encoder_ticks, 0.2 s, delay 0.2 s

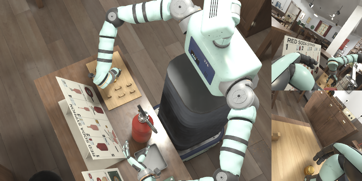R joints 67 45 -92 83 -125 113 -15, 385 -256 40, 0 0 -100, -87 -50 1, 37, tips 13 15 104, 18 64 106, 4 64 105. L joints 67 65 -89 79 -11 72 123, 463 167 258, -59 -79 -17, -80 60 0, 78, tips 12 6 104, 18 -85 105, 3 -84 106. Torso joints 294. Base. Camera 661 491 1677, -19 -35 -91, -90 44 2
2811,2562,1000,2994,630,3336,1876,37,13,15,104,18,64,106,4,64,105,2811,2783,1038,2945,1927,2871,3446,78,12,6,104,18,-85,105,3,-84,106,294,0,0,2048

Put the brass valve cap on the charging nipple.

2795,2545,997,2966,625,3318,1875,37,13,15,104,18,65,106,4,65,105,2811,2783,1038,2945,1927,2871,3446,78,12,6,104,18,-84,105,3,-84,106,295,0,0,2048
